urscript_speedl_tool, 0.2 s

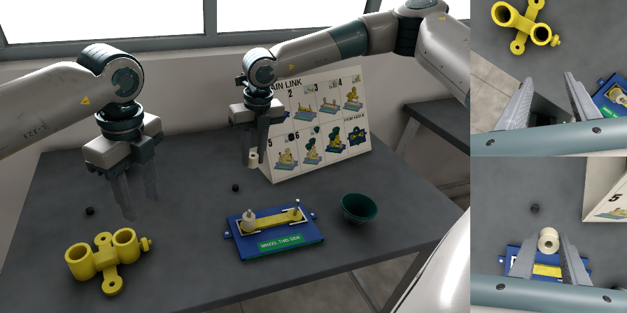R 62 510 651, 0 100 1, 95 0 32, 31. L -168 431 405, 0 100 0, 47 0 88, 51. Camera 638, 2 61 79, 100 -3 0

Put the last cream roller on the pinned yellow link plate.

speedl(in_tool([-0.228, 0.134, -0.053, 0.01, 0.04, 0.05]), a=5) # right
rq_move(212) # right
speedl(in_tool([0.000, 0.000, 0.000, 0.00, 0.00, 0.00]), a=5) # left
rq_move(154) # left
